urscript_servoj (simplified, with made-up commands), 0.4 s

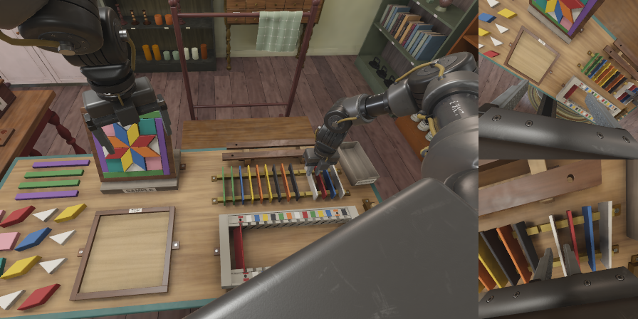R joints 74 59 -123 83 -41 -2 -42, 441 -494 72, 0 0 -100, -38 -92 0, 22. L joints 134 -11 -137 93 -33 39 -163, 529 26 430, 0 0 -100, 0 -100 0, 110. Torso joints 912. Camera 139 2 804, 52 -30 -80, -46 -89 3
right: servoj([1.2883, 1.0279, -2.1529, 1.4484, -0.7109, -0.0385, -0.7354])
right: rq_move(204)
left: servoj([2.3313, -0.1971, -2.3947, 1.6263, -0.5688, 0.6888, -2.8535])
left: rq_move(0)
set_torso([0.912])

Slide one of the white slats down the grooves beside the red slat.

right: servoj([1.2508, 1.0194, -2.1519, 1.4522, -0.6798, -0.0639, -0.7284])
